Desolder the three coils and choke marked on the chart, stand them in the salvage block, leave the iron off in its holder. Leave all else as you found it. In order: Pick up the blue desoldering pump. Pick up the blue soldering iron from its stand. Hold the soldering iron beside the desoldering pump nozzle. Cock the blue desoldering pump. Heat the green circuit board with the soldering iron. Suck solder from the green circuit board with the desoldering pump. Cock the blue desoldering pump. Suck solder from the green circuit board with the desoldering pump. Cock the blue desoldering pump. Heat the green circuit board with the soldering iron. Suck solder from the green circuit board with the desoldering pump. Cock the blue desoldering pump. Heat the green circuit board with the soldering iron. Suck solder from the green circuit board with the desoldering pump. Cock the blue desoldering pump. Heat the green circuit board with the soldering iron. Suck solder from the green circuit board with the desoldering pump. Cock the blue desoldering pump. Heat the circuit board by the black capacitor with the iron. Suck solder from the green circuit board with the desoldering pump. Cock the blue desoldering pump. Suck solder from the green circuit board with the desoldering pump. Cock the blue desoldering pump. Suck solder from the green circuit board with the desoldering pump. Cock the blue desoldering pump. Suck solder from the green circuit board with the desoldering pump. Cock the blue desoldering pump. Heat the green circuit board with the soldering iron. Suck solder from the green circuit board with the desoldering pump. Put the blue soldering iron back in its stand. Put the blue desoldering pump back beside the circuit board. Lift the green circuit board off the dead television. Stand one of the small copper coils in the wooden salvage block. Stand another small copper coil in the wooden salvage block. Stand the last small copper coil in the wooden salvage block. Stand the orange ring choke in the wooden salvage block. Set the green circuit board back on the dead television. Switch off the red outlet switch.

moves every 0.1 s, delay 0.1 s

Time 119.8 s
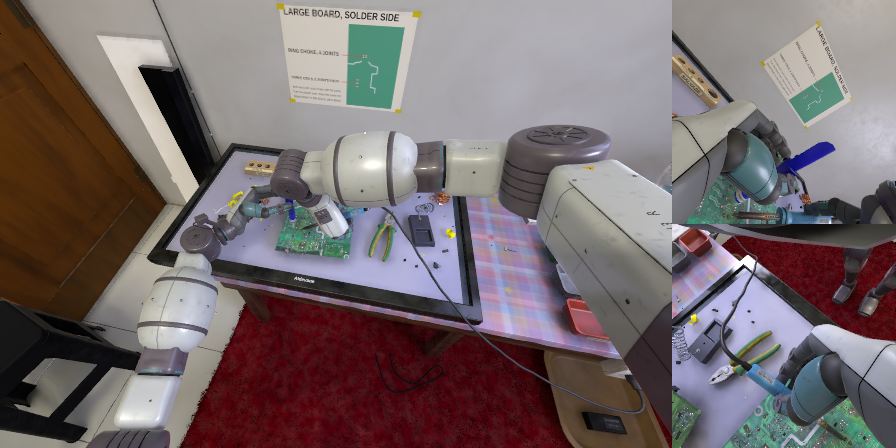C552 R504649376527568568531561427013t522542653i531575654m506575655e576567327 L462642382600500509509500400023t522463653i530417654m506422654e411649237 E500552

R496501505500500503500 L501501500501500500500
R492503509500500505500 L501501500502500499500
R493504507500500504500 L502501501
R496505503 L501501501501500498500
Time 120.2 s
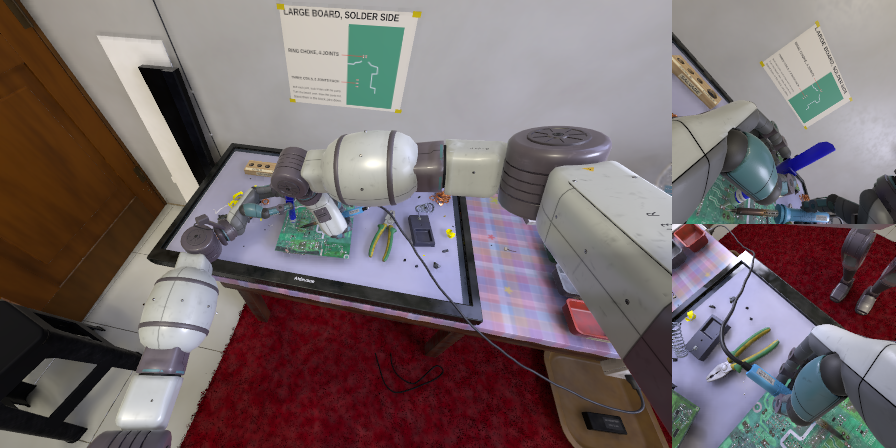C552 R502650379525569568528562427013t522542653i531575654m506575655e576568327 L463642382600499509509501400023t522463653i530417654m506422654e412650237 E500552

R498504500 L501501501502500499500
R499503500 L501501500502500499500
hold
hold
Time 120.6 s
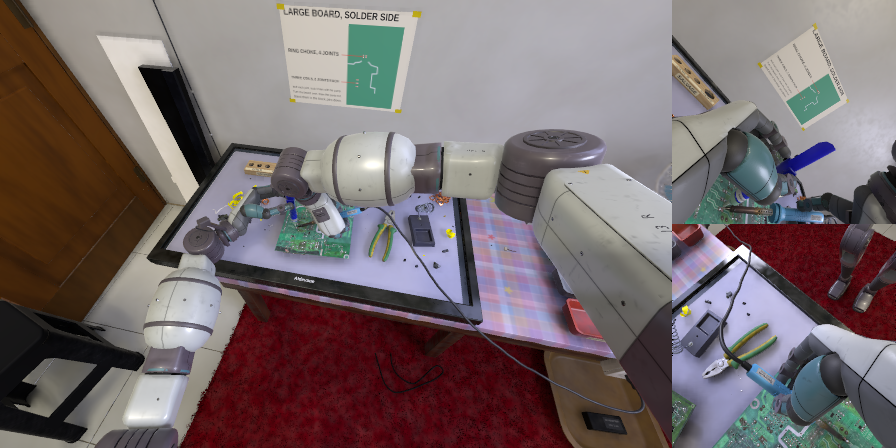C552 R501651379524569568528562427013t522542653i531575654m506575655e575569327 L463642382600497509509504400023t522463653i530417654m506422654e414650238 E500552

hold
hold
L500500500
hold
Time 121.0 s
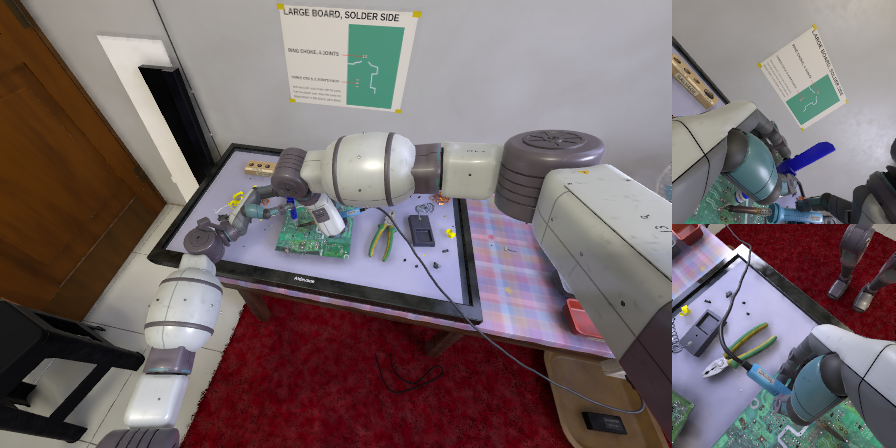C552 R501651379524569568528562427013t522542653i531575654m506575655e575569327 L463642382600497509509503400023t522463653i530417654m506422654e414650238 E500552

hold
hold
Rt500529488
hold
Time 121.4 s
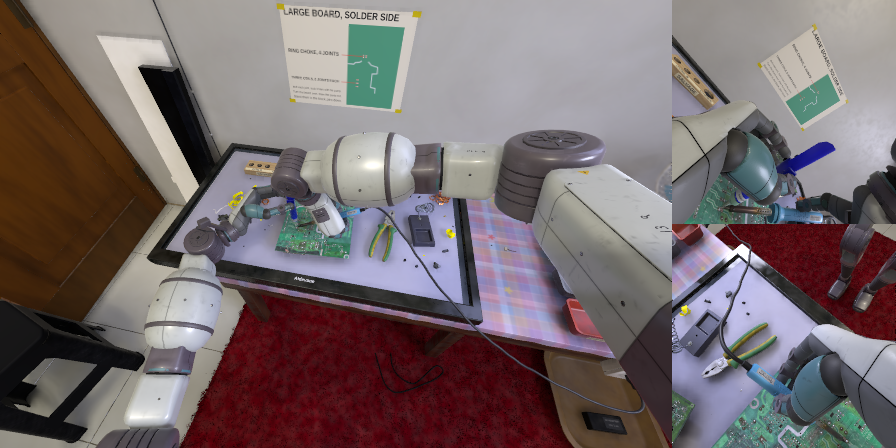C552 R501651379524569568528562427013t522542653i531575654m506575655e575569327 L463643382600497509509503400023t522463653i530417654m506422654e414650238 E500552

hold
hold
hold
L500501500
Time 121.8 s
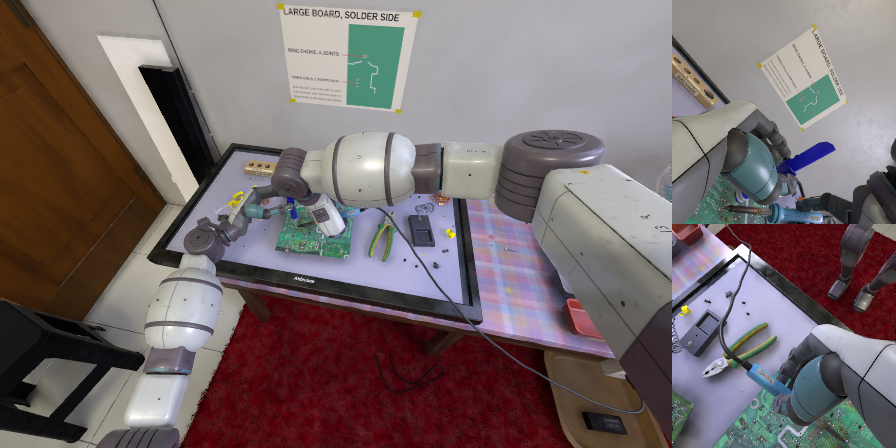C552 R501651379524569568528562427012t522542653i531575654m506575655e575569327 L463643382600497509509503400023t522463653i530417654m506422654e414650238 E500552

hold
hold
hold
hold
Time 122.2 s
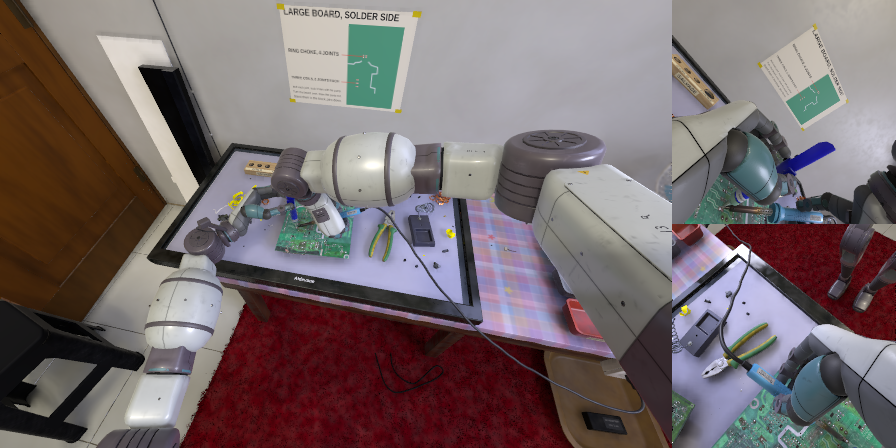C552 R501651379524569568528562427012t522542653i531575654m506575655e575569327 L463643382600497509509503400023t522463653i530417654m506422654e414650238 E500552

hold
hold
hold
hold
